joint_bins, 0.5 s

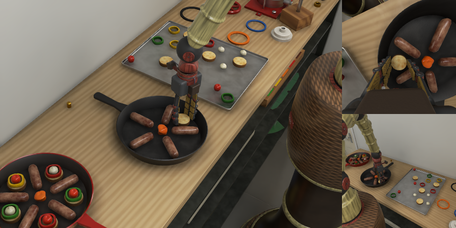R joints 3 29 43 86 0 22 -137, 560 -27 38, -1 0 -100, 73 68 -1, 50. Torso joints 411. Base. Camera 621 1237 1226, -1 -73 -68, -100 -5 7

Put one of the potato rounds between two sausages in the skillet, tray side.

128 129 128 127 130 127 126 126 128 128 128 128
